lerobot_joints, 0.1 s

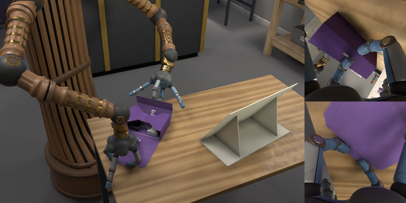R joints 53 78 -118 90 76 -63 30, 662 -345 1, 0 -1 -100, 97 23 -1, 37, tips 0 -32 164, 144 0 159, 0 24 162, -141 0 162. L joints 71 52 -115 110 80 -38 -44, 570 31 71, 19 -79 -58, -14 57 -81, 24, tips 0 22 163, 146 0 158, 0 -22 162, -146 0 157. Torso joints 400. Base. Camera 1301 -1022 1010, -47 66 -59, 82 58 0
{"right_j1.pos": 52.9, "right_j2.pos": 78.1, "right_j3.pos": -118.3, "right_j4.pos": 90.3, "right_j5.pos": 76.1, "right_j6.pos": -62.7, "right_j7.pos": 30.5, "right_grip.pos": 19, "right_thumb_x.pos": 0.0, "right_thumb_y.pos": -32.5, "right_thumb_z.pos": 163.8, "right_index_x.pos": 144.1, "right_index_y.pos": 0.0, "right_index_z.pos": 159.3, "right_middle_x.pos": -0.3, "right_middle_y.pos": 24.3, "right_middle_z.pos": 161.9, "right_ring_x.pos": -141.4, "right_ring_y.pos": 0.0, "right_ring_z.pos": 161.7, "left_j1.pos": 70.5, "left_j2.pos": 51.7, "left_j3.pos": -114.8, "left_j4.pos": 110.0, "left_j5.pos": 80.2, "left_j6.pos": -38.1, "left_j7.pos": -44.0, "left_grip.pos": 12, "left_thumb_x.pos": 0.0, "left_thumb_y.pos": 21.8, "left_thumb_z.pos": 163.3, "left_index_x.pos": 145.6, "left_index_y.pos": -0.1, "left_index_z.pos": 158.0, "left_middle_x.pos": 0.2, "left_middle_y.pos": -21.8, "left_middle_z.pos": 162.5, "left_ring_x.pos": -145.9, "left_ring_y.pos": 0.1, "left_ring_z.pos": 157.3, "t1.pos": 400.0, "forward.pos": 0.0, "left.pos": 0.0, "turn_left.pos": 0.0}

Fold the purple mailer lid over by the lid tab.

{"right_j1.pos": 52.9, "right_j2.pos": 78.1, "right_j3.pos": -118.3, "right_j4.pos": 90.5, "right_j5.pos": 76.0, "right_j6.pos": -62.6, "right_j7.pos": 30.5, "right_grip.pos": 11, "right_thumb_x.pos": 0.0, "right_thumb_y.pos": -27.5, "right_thumb_z.pos": 160.8, "right_index_x.pos": 136.1, "right_index_y.pos": 0.0, "right_index_z.pos": 165.3, "right_middle_x.pos": -0.3, "right_middle_y.pos": 17.0, "right_middle_z.pos": 158.4, "right_ring_x.pos": -135.4, "right_ring_y.pos": 0.0, "right_ring_z.pos": 166.7, "left_j1.pos": 67.7, "left_j2.pos": 51.0, "left_j3.pos": -113.1, "left_j4.pos": 110.4, "left_j5.pos": 76.8, "left_j6.pos": -38.5, "left_j7.pos": -39.5, "left_grip.pos": 12, "left_thumb_x.pos": 0.0, "left_thumb_y.pos": 21.6, "left_thumb_z.pos": 163.2, "left_index_x.pos": 146.0, "left_index_y.pos": -0.1, "left_index_z.pos": 157.9, "left_middle_x.pos": 0.2, "left_middle_y.pos": -21.8, "left_middle_z.pos": 163.5, "left_ring_x.pos": -145.9, "left_ring_y.pos": 0.2, "left_ring_z.pos": 157.2, "t1.pos": 400.0, "forward.pos": 0.0, "left.pos": 0.0, "turn_left.pos": 0.0}
